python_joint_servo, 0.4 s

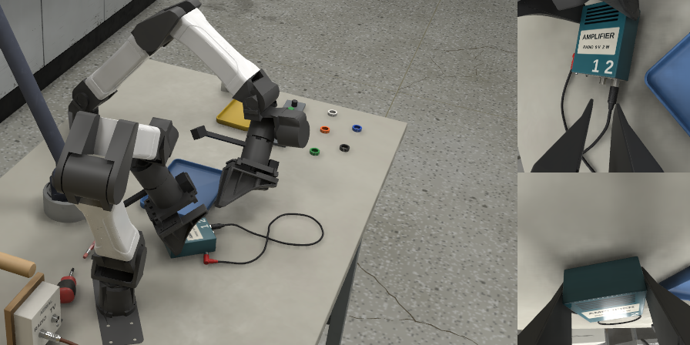R joints 63 -28 149 41 115 52, 180 -154 22, 50 5 -87, -11 99 0, 70. L joints 42 40 81 47 45 43, 290 -95 60, -36 -63 -69, -8 76 -65, 22. Camera -81 -1446 1052, 26 80 -55, 96 -25 10
right.servo_j([1.094, -0.491, 2.607, 0.715, 2.002, 0.914])
right.gripper.move(0.070)
left.servo_j([0.728, 0.690, 1.414, 0.824, 0.781, 0.758])
left.gripper.move(0.022)

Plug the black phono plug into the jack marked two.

right.gripper.move(0.060)
left.servo_j([0.721, 0.655, 1.352, 0.928, 0.780, 0.746])
